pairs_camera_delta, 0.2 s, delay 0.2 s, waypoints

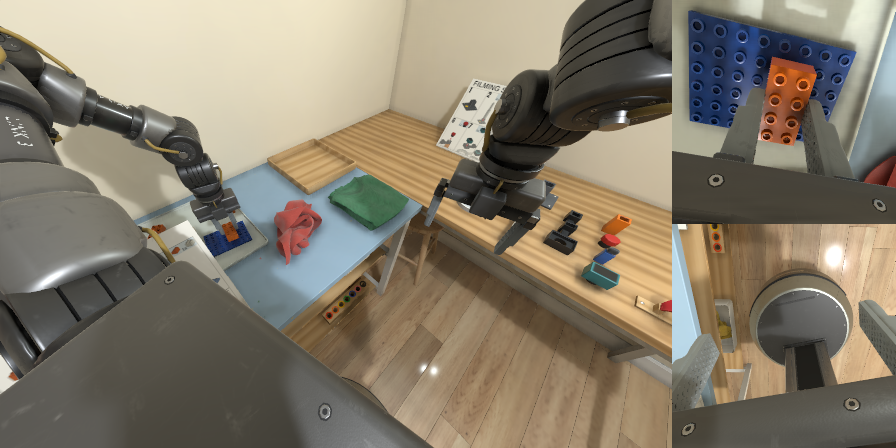R 228 14 401, 0 67 74, 84 40 -36, 110. L -334 11 694, 0 67 74, 83 -41 37, 30. Base. Camera 569, 0 -67 -74

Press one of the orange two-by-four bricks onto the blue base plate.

R: position x=+0 y=+1 z=+0 | L: position x=+0 y=+4 z=+5 rotation rx=-0.2 ry=+0.0 rz=-0.4 grip=-30 | base forward=+0 left=+0 turn_left=-0.1
